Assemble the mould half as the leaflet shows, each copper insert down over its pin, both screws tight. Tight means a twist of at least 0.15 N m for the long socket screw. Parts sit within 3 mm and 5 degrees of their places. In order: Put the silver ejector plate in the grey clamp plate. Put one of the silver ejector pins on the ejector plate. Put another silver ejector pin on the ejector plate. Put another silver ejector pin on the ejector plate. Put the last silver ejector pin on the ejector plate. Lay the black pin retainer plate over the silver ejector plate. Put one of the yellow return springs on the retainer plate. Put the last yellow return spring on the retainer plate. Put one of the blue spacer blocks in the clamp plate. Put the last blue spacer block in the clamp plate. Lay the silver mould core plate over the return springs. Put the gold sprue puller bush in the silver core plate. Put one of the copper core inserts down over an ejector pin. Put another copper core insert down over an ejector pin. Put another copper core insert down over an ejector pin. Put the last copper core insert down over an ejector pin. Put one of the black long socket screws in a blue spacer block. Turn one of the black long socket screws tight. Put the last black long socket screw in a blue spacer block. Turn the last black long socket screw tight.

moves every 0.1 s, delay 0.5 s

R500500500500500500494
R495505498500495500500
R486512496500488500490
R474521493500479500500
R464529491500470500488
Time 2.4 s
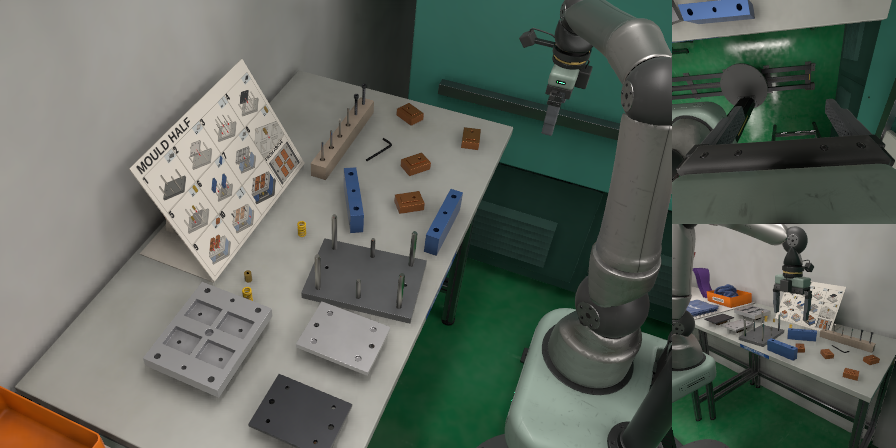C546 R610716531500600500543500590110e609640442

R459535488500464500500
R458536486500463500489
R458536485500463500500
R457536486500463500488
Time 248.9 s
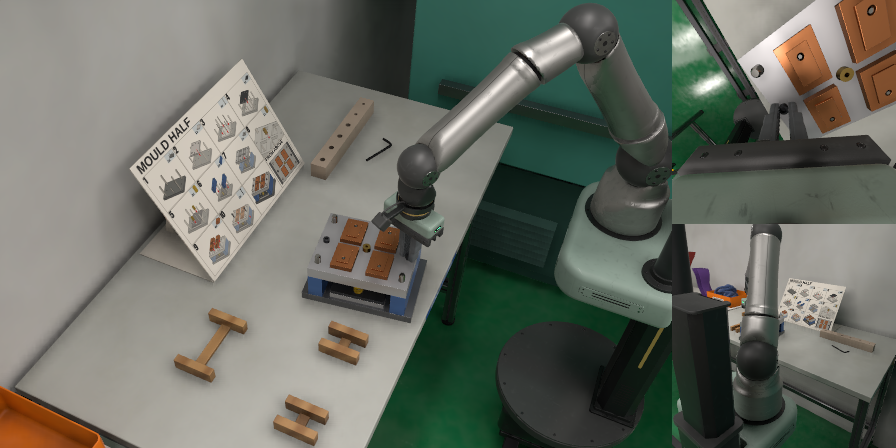C546 R534757472500600500436500577012e605655507

R499500501500552500500
R499500501500553500500
R499500501500552501500
R499500501500552501500
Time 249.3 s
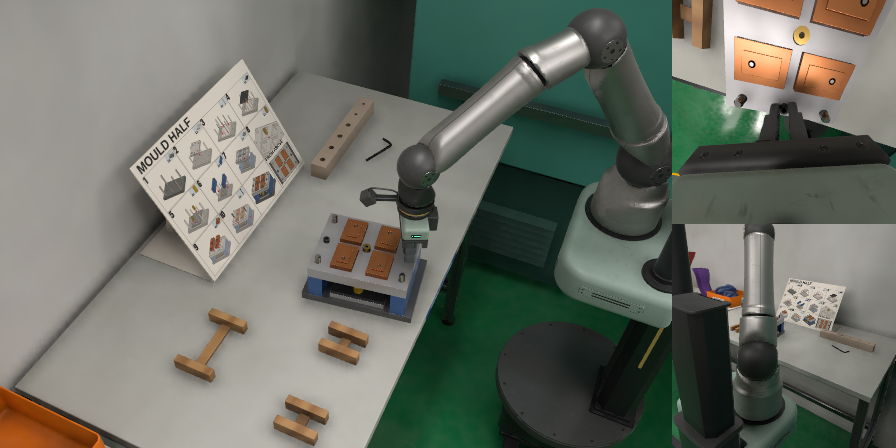C546 R534757472500600500521500598012e608654501

R499500501500553500500
R499500501500553500500
R499500501500552500500
R499500501500552500500
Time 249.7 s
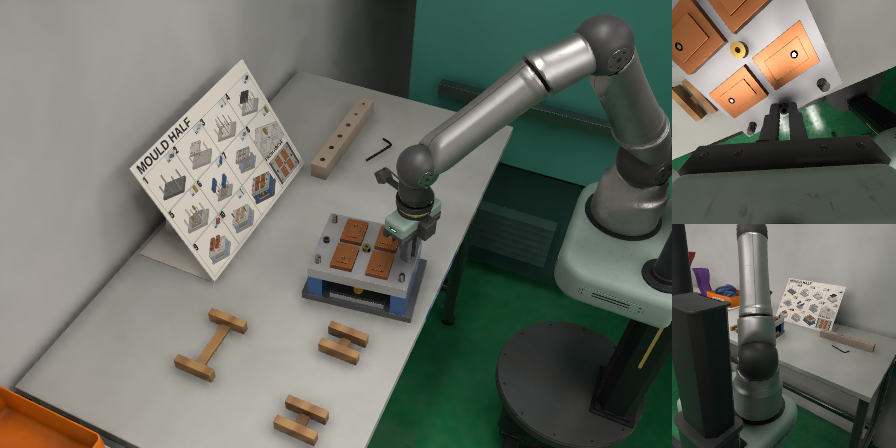C546 R534757472500600500579500561012e609654497

R500500501500549500500
R500500501500530500500
R500500501500510500500
hold
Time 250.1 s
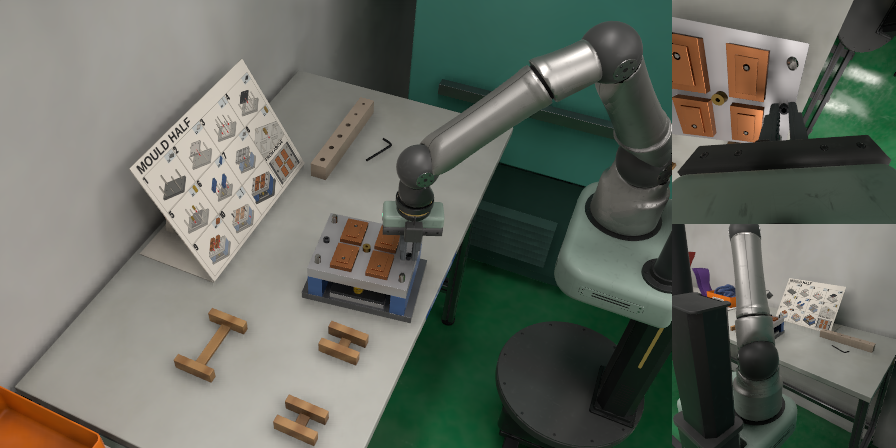C546 R534757472500600500597500475012e611655491

hold
R500500501500500500510
hold
R500500500
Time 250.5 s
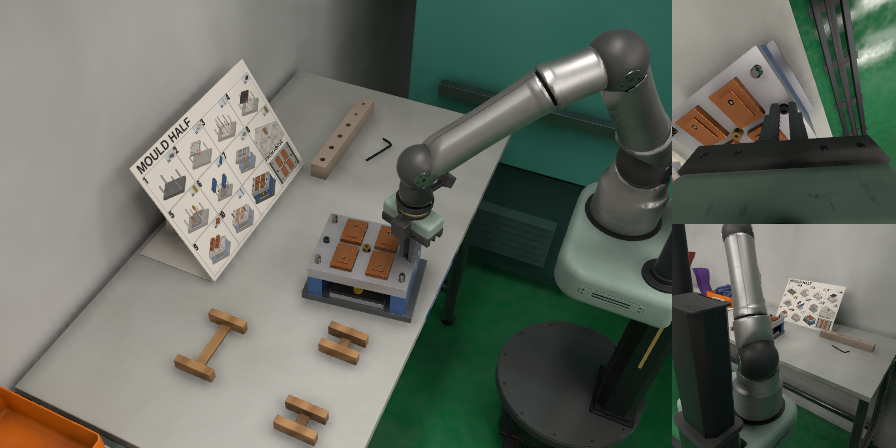C546 R534757472500600500569500428012e612655488

hold
R500500500500488500500
R500500500500467500500
R500500500501452500500
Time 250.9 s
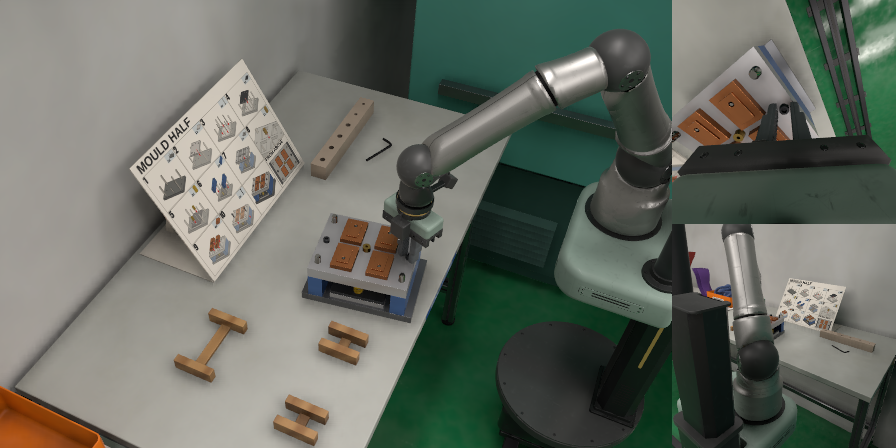C546 R533757473500600500568500427022e612655488

R500500500501448500500
R500500499500448500500
R500500500500448500500
R500500500500448500500
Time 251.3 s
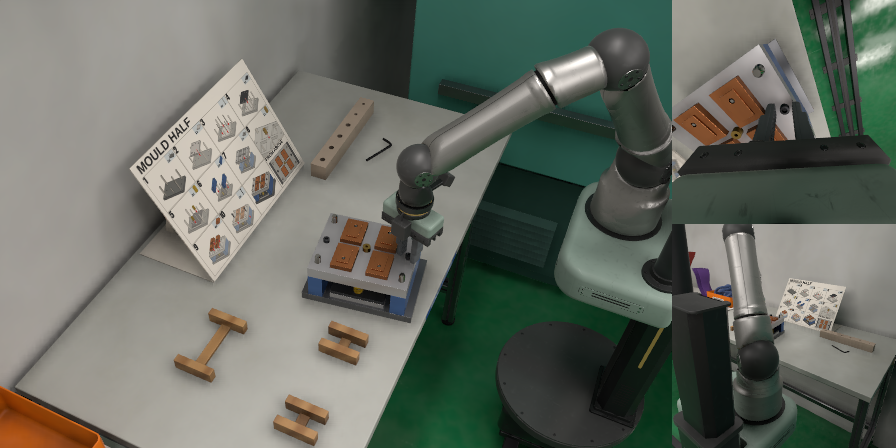C546 R533757473500600499583500444022e612655489

R500500500500448500500
R500500500500448500500
R500500500500448500500
R500500500500448500500
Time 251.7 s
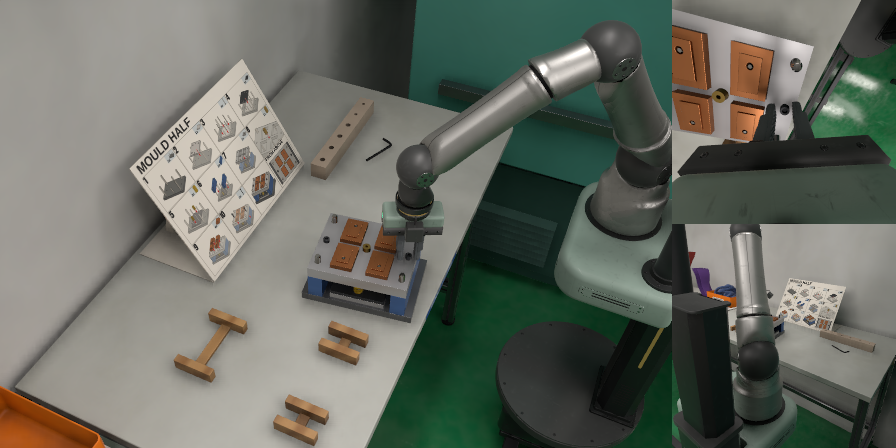C546 R533757472500600500599500511022e610655493

R500500500500448500500
R500500500500448500500
R500500500500448500500
R500500500500448500500
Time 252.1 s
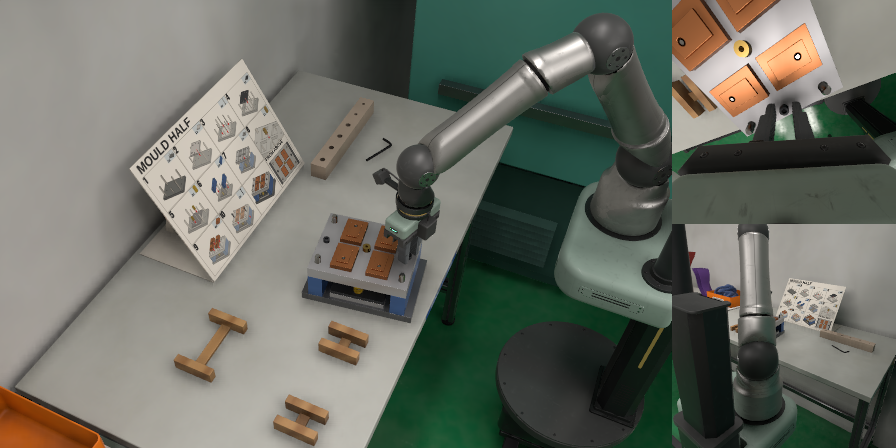C546 R534757472500600500553500585022e608654500

R500500500501448500500
R500500500501448500500
R500500500500448500500
R500500500500448500500
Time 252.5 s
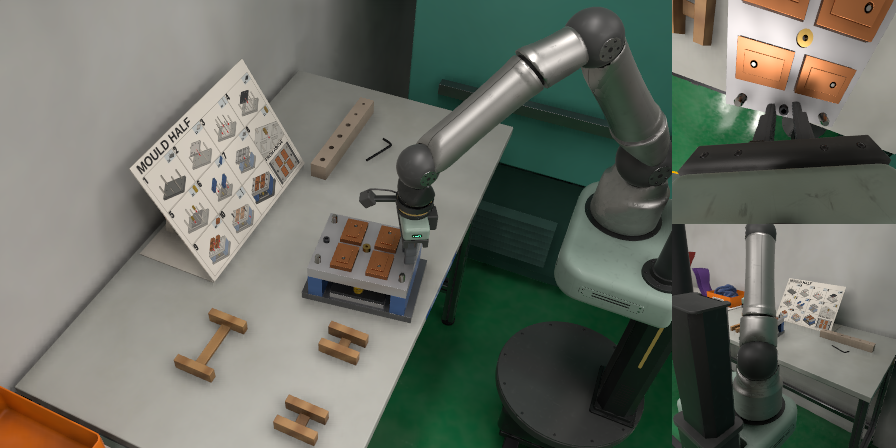C546 R533757473500600500486500599022e607654504

R500500500500448500500
R500500500500448500500
R500500500500448500500e496502510
R500500500500448500500
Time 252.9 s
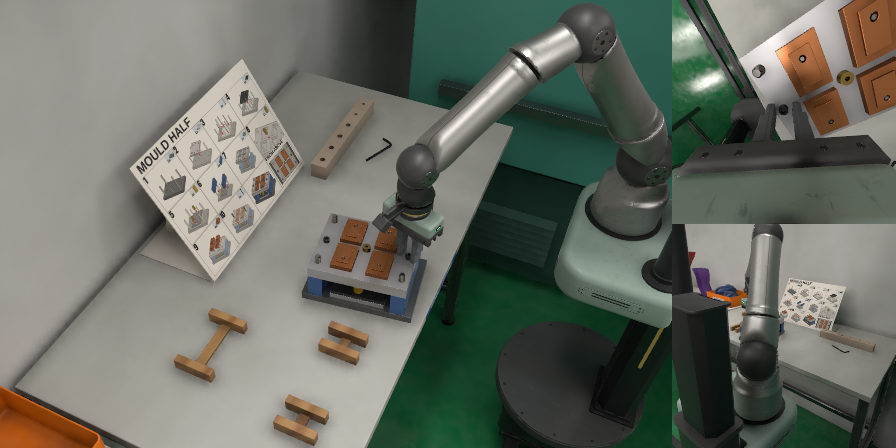C546 R533757472500600500419500559022e604655509

R500501500500448500500
R500501501500448501500
R500500500500448501500
R500500500500448500500
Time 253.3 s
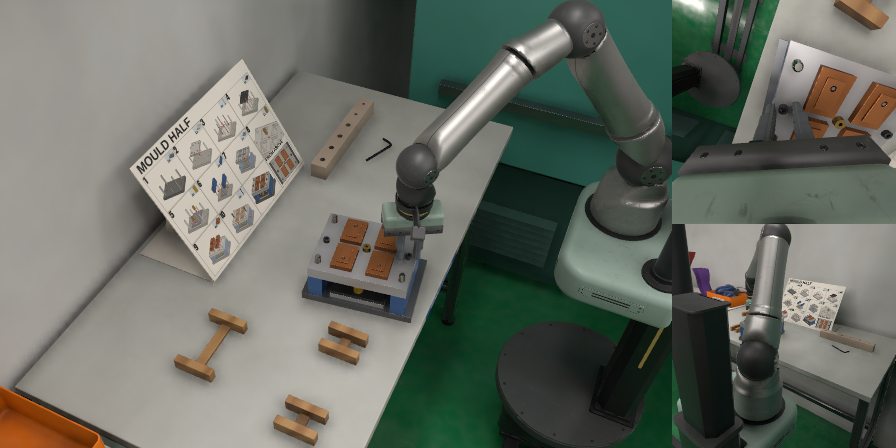C546 R533757473500600500401500483022e602656515

R500500500500448500500
R500500500500460500500
R500500500500481500500
R500500499
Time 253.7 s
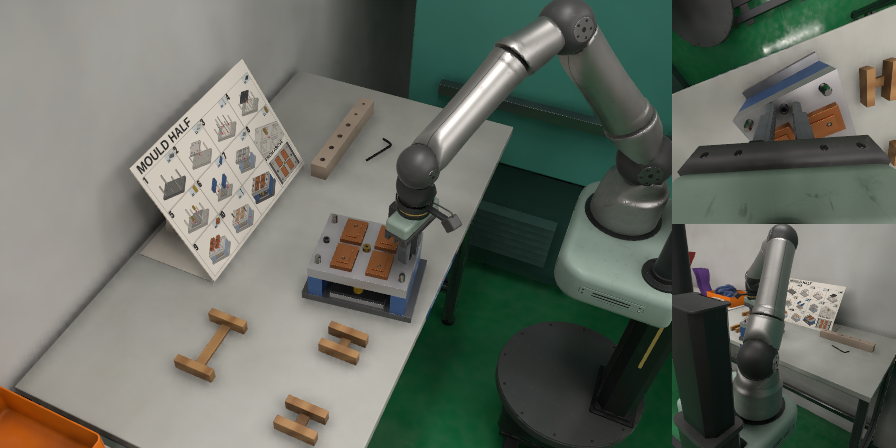C546 R534757473499600500444500417022e600658520

hold
R500500500500501500479
hold
hold
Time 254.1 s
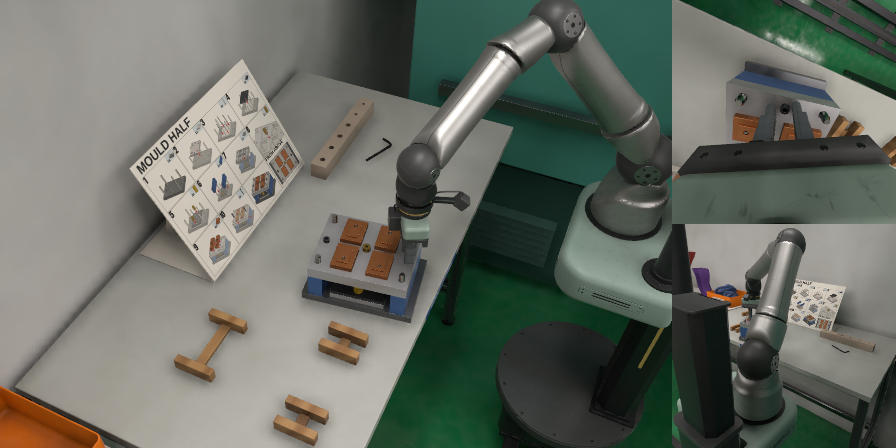C546 R533757473500600500506500400022e597661526

hold
R500500500500512500500
R500500500500533500500
R500500500500547500500
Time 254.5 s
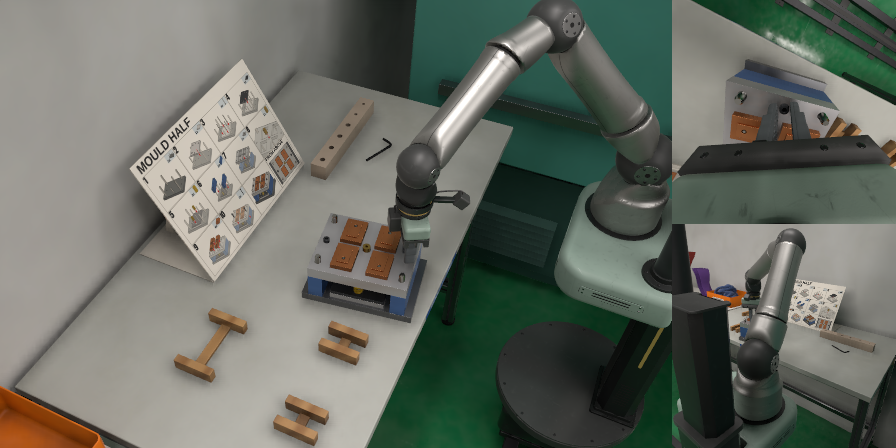C546 R533757472500600500507500400012e597661526

R500500500500552500500
R500500500500552500500
R500500500499552500500
R500500500499552500500
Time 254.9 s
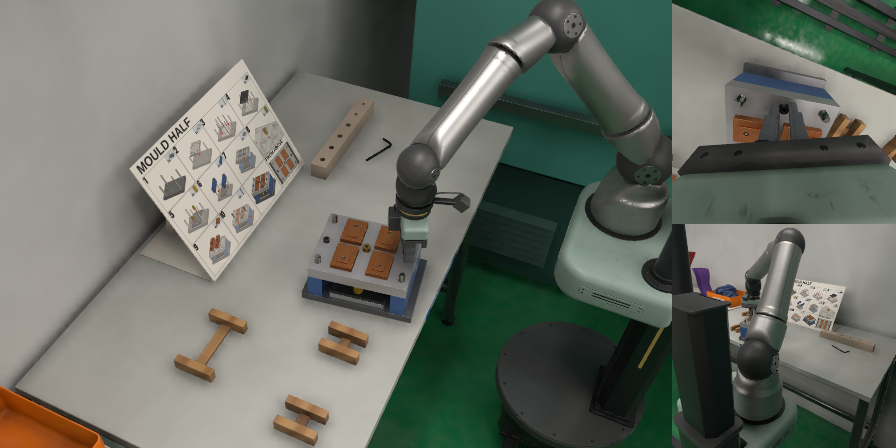C546 R533757472500600500483500401012e598660524

R500500500500552500500
R500500500500552500500
R499500500500552500500
R499500500500552500500
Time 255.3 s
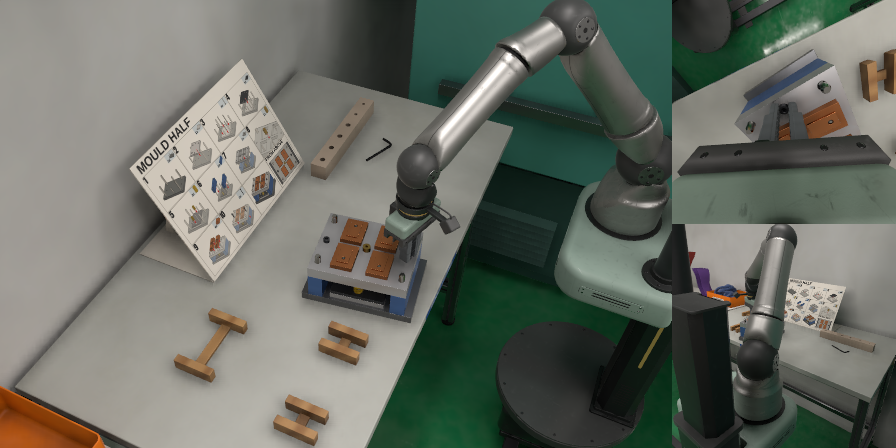C546 R534757473500600500424500435012e600658519

R499500500499552500500
R499500500499552500500
R499500500500552500500
R499500500500552500500
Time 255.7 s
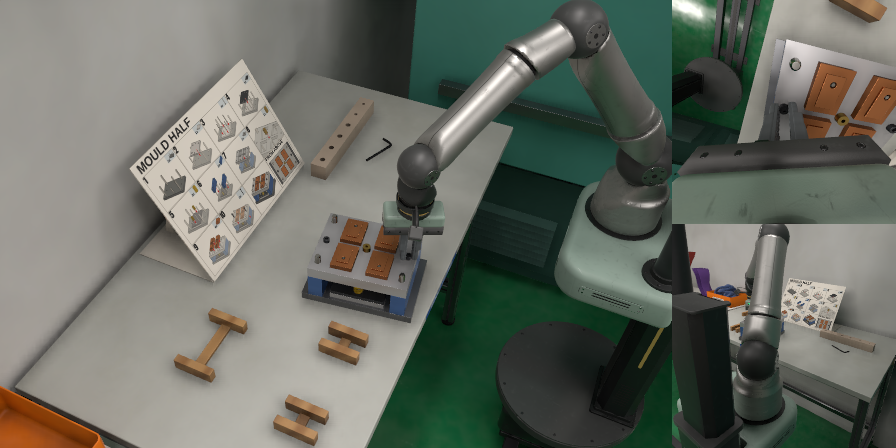C546 R534757473500600500400500510012e603656513

R499500500499552500500
R498500500499552500500
R498500500500552500500
R498500500500552500500
